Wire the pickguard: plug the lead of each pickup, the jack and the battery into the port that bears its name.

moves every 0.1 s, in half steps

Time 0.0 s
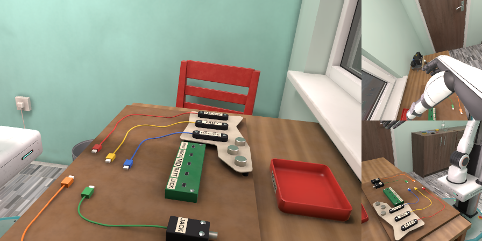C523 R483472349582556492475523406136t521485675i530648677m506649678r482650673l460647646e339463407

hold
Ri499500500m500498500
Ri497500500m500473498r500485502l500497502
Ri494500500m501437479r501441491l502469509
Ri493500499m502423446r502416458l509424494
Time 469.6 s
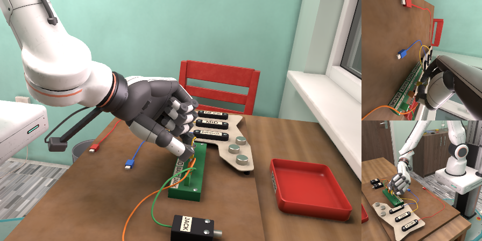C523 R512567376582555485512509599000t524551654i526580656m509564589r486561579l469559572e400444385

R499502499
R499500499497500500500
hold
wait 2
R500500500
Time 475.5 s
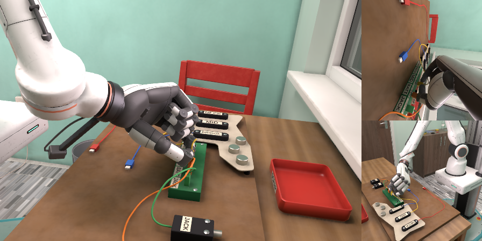C523 R512569376582556487516499599000t522552653i526581657m509564589r486561580l469559572e403446383

R499510499503500500500
R500510500
hold
hold
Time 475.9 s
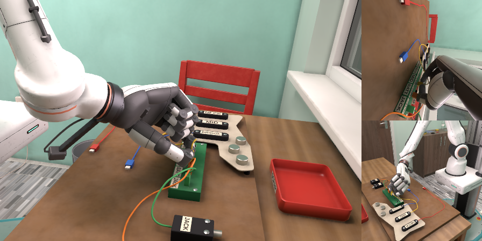C523 R512569376582556487517499599000t522553653i526581657m509564589r486561580l469559572e403446382

hold
hold
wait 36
R500510500
R499512499
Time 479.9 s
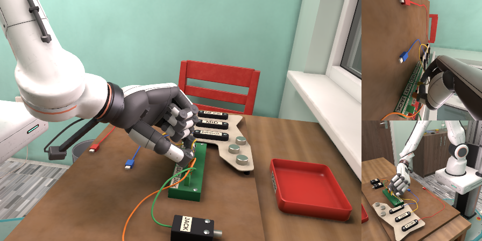C523 R512569376582556487517499599000t521553653i526581657m509564589r486561580l469559572e403446382

hold
R500514500
R500516500
hold
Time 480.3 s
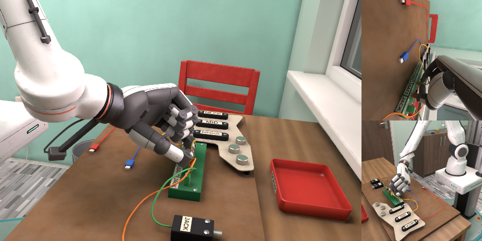C523 R511569376582556487517499599000t521553653i526581657m509564589r486561580l469559572e404446382

hold
hold
R500516500503500500500
R500518500
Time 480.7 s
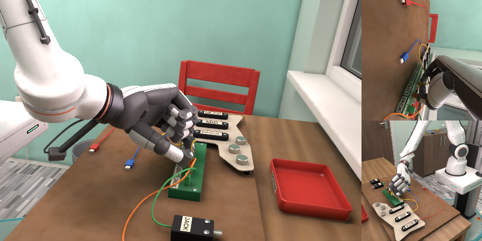C523 R511569376582556486517499599000t521553653i526581657m509564589r486561580l469559572e404446382

R500520500503502500500
R500520500
R500520500
R500522500501500501500
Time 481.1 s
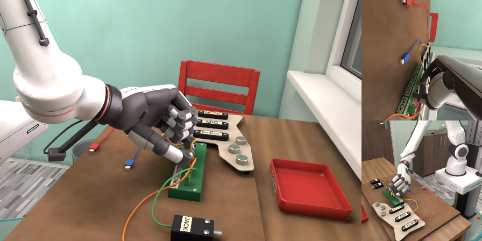C523 R511570376582556485518499598000t520553652i526581657m509564589r486561580l469559572e404446382

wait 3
R500516500
R500514500
R500512500
R500508500
hold
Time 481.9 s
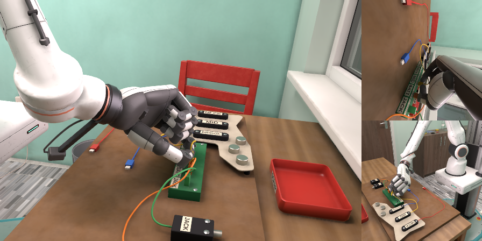C523 R511570376581556485519499598000t520553653i526581657m509564589r486561580l469559572e403446383

hold
R500508500t508521490i505476485m500501499r499501499l500501499
R500506500t507517492i504480488m500501498r499502498
R499504499t506513495i503484491m500501497l500501498
R499502499t505509497i501488494r500501498
R500502497t504505499i500492496m500500499
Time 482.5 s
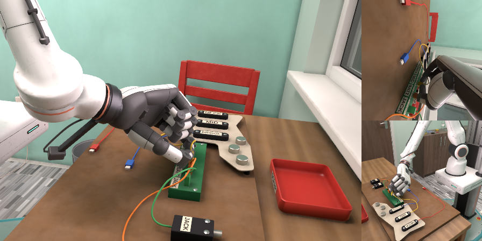C523 R511570376581556485519499598000t521553653i526581657m509565586r485562578l468560570e403446383

R500500497t504504499i501493497m500500501r499500500l501500501
R500498497t504503499i501494497m500499502r500500501
R501498499t503502500i501495498m500499503r500499502l501499502
Rm500499504r500499503l501498503
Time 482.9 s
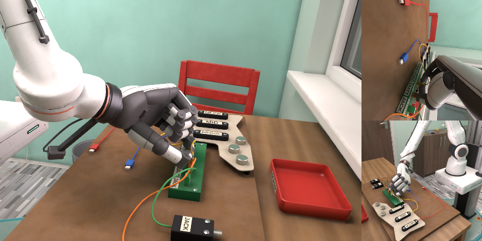C523 R511569376581556486519498598000t522552654i525581658m509564588r486562579l468560571e403446383

Rt502502500i501496498m500499504r500498504l502498504
Rm500499505r500498504
Rt502501500m500499504r500498503l501499503
Rr500499502
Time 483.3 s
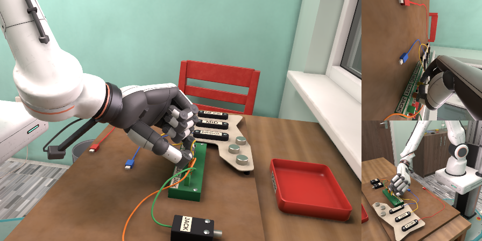C523 R511569376581556486519498598000t523551654i526582658m509563594r486559584l469558575e403446383

R500500500t502500500i500498498m500500503r500499503l501499502
R497498500t502498501i500501499m500500503r500497505l501497504
Rt502497501i500503499m500497507r500496506l501497505
R500498500501500501500i500503499m500497506r500498505l501498504
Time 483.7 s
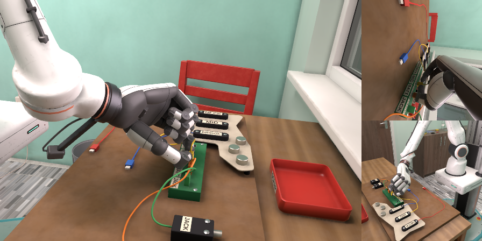C523 R511569376581557486519498598001t524549654i526584657m509560600r486555590l470554581e403445383

R501496501503500514500m500499505r500500503
R501494501503498525500m500501503r500501502l501501502
R501492499502498531500t500499500r500501502l500501502
R501494499502500531500m500501502r500501502
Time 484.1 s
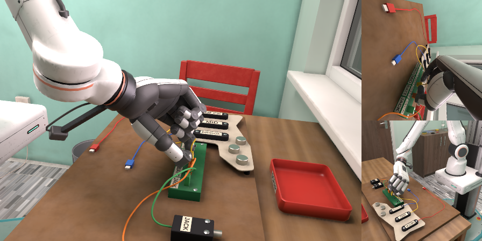C523 R511569376570571487518500598003t525548655i526586657m509561604r486556593l470555583e401445385

R503494500502500531500m500501502l500501502
R503494500502498531500
R501494499502498531500
R501496499502500531500
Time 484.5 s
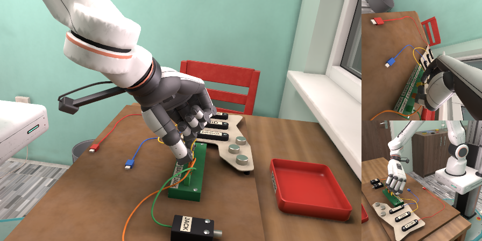C523 R511568376554583489517502599004t525548655i526586657m509561605r486557594l470556585e403445385

R503498500502500531500
R503498500502500528500
R501500499501502518500
hold
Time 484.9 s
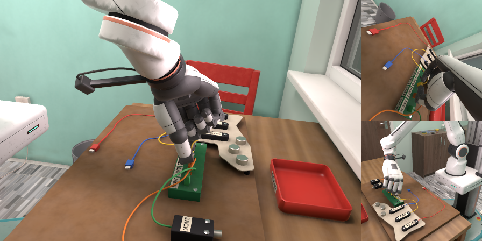C523 R511569376536593490517504598004t525548655i526586657m509561606r486557594l470556585e409448384

R497498500
hold
hold
R500496500
R500494500
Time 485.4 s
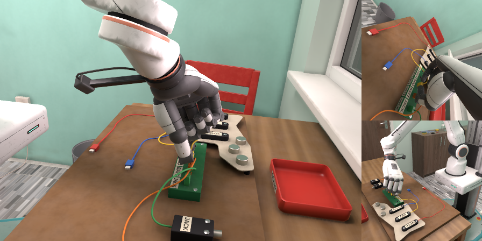C523 R511569376536593490517504598004t525548655i526586657m509561606r486557594l470556585e409447384

R501494501
hold
hold
hold
Rt500505500i500495500
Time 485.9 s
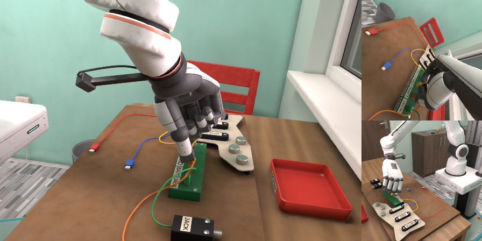C523 R511568376536593490517504598004t525548655i526585657m509561606r486557594l470556585e409447384

hold
Ri500495500
Rt500503500i501495500
Rt500503498i501495498m500500499l500500499
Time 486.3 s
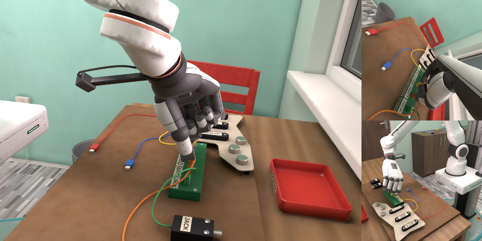C523 R511568376536593490517504598000t525552655i526581657m509561606r486557594l470556585e409447384

Rt502514493i503485492m500500496r500501497l500500497
R499500499t503524486i505476484m500499495r500500496l501500496
Rt504528484i506473482m500500495r500500496l501501496
Rm500500495r500500496l501501496
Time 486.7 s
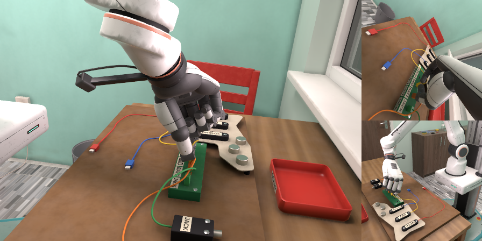C523 R511568376536593490517504598000t525552655i526581657m509561601r486557590l470556581e409447384

Rm500500495r500500496l501501496
Rt504528483m500500496r500501496
Rm500500496r500501496l500501497
Rm500500496r500501496l500501497
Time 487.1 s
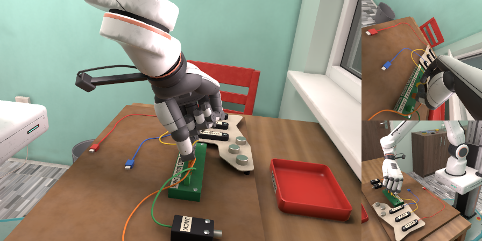C523 R511568376536593490517504598000t525552655i526581657m509561595r486558585l470557577e409447384

Rm500500496r499501496l500501497
R499502499
R499504499m500502498r499501497l500501498
R499506499
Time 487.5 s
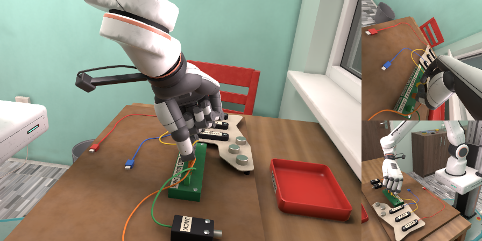C523 R511568376536593490517503598000t525552655i526581657m510562591r486558581l469558574e409447384

Rm500502498r500502498
R499508499
R499510499
R497512500
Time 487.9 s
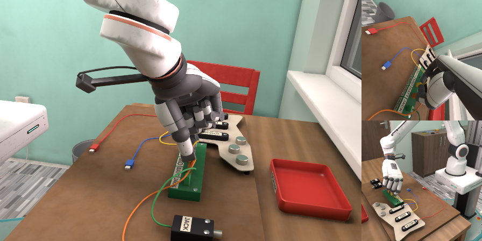C523 R511568376536593490517503598000t524552655i526581657m509564589r486560580l469559573e409448384

hold
hold
hold
R496510499
hold
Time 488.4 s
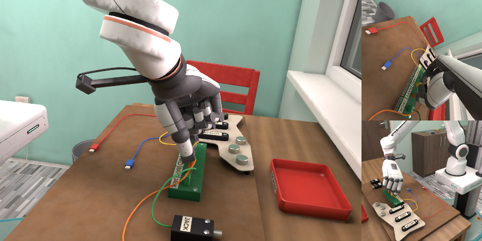C523 R511569376537593490518503598000t524552655i526581657m509564589r486560580l469559573e409448384

R497512500
hold
hold
R496508499t504528484r500501500
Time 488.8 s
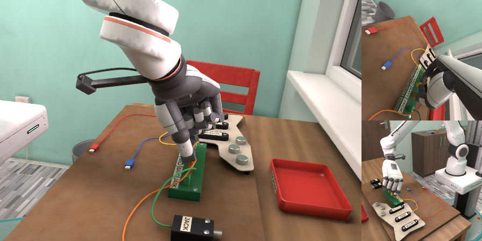C523 R512569376537593490518503598000t524552655i526581657m509564589r486560580l469559573e409448384

R497506500t503520489i504481488m500499504r500500502l501499502
R497502500t501505496i501496496m499499508r500498509l502496504
R497500500t500494500i499507499m500496512r500498507l501497510
R494496500t499492500i498509500m499499512r500498511
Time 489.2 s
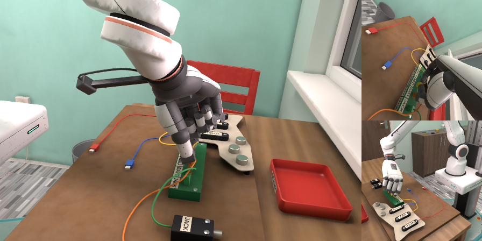C523 R511569376536593490517503598000t525550654i526583655m509561599r486558587l470555580e409448384

R494490500t500491501i499509501m500498506l500500506
Rt500495500i500503501m500501503r500499504
Rt500499500m500501502r500500502l500500502
Rt500501500i500499500
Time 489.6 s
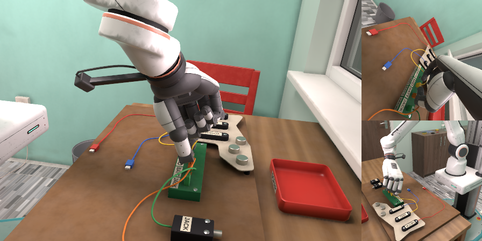C523 R511568376536593490517504598010t524544655i525589657m509561605r486557594l470555584e408447384

hold
R499498501
R491490503500498500500
R482482504500496503500
R473478507498486507500
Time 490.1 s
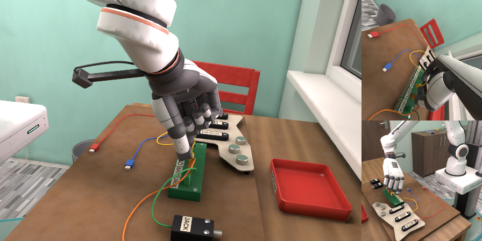C523 R509566376536593491516504599009t524545655i525589657m509562605r486557594l470556585e407447385

R470478510494474511500
R469482511493470515500
R464484512491468517500
R463488514491468517500
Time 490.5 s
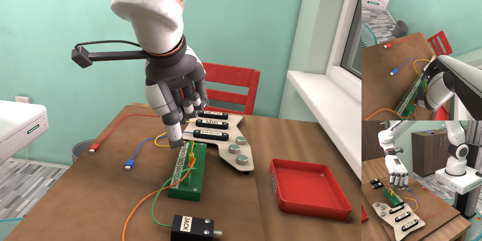C523 R502562379528596493494509599009t524545655i525589657m509562605r486557594l470556585e407446386

R462488515491468517500
R459492518493468518500
R460494519493470518500
R459496521491470517500
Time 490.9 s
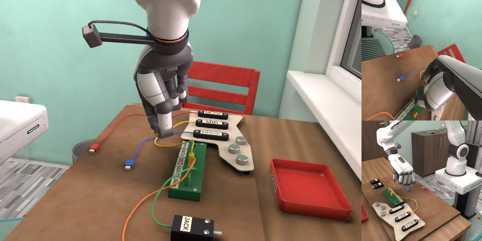C523 R493561383518598492469513594009t524545655i525589657m509562605r486557594l470556585e408447388

R456498521491468517500
R456500521490468518500
R459502521490470518500
R459504521490470518500
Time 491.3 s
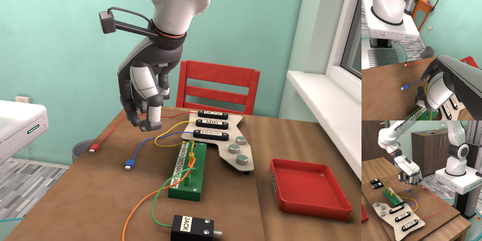C523 R485561387510599488449515585009t524545655i525589657m509562605r486557594l470556585e409447392

R457506522490470518500
R459508521490470515500
R460508519490470515500
R462508518488472517500
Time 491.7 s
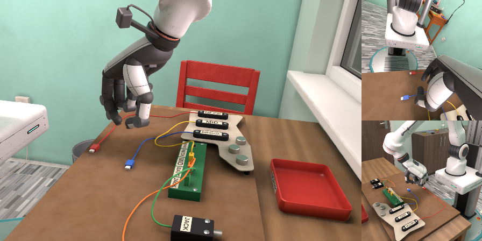C523 R474563392501598480427514567009t524545655i525589657m509562605r486557594l470556585e411447396

R463512519488472517500
R464514518488472517500
R466514517488470517500
R469514514489470514500
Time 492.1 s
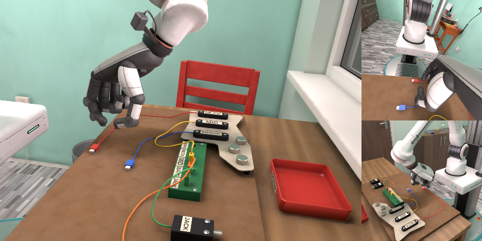C523 R467566396495596472414510550009t524545655i525589657m509562605r486557594l470556585e413448401

R470516512489470514500
R474518511487472515500
R479518510486472514500
R480520505489476511500
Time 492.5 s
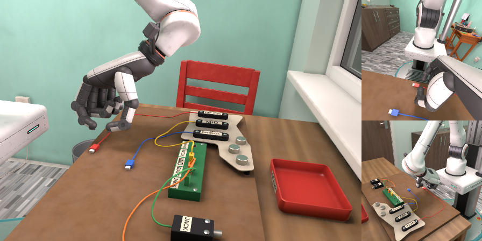C523 R461570398492592461404504528009t524545655i525589657m509562605r486557594l470556585e417450407

R482522504493482510500
R487520501
R493518498500498500500
hold
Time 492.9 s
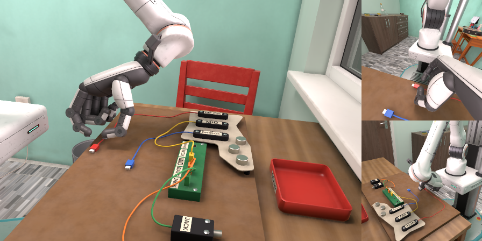C523 R458575399492589455401500517009t524545655i525589657m509562605r486557594l470556585e420452410

R497502500
hold
hold
hold
R500502494
